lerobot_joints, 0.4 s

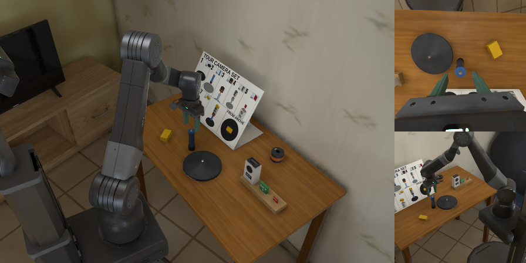R joints -44 46 83 0 51 -150, 487 316 146, 0 0 -100, -23 97 0, 58. Torso joints 440. Base. Camera -45 -709 1165, 35 65 -68, 88 -48 0
{"j1.pos": -43.5, "j2.pos": 46.1, "j3.pos": 82.6, "j4.pos": 0.0, "j5.pos": 51.2, "j6.pos": -149.9, "grip.pos": 53, "t1.pos": 439.6, "forward.pos": 0.0, "left.pos": 0.0, "turn_left.pos": 0.0}

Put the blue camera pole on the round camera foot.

{"j1.pos": -43.6, "j2.pos": 49.7, "j3.pos": 83.3, "j4.pos": 0.0, "j5.pos": 46.9, "j6.pos": -149.8, "grip.pos": 40, "t1.pos": 439.6, "forward.pos": 0.0, "left.pos": 0.0, "turn_left.pos": 0.0}
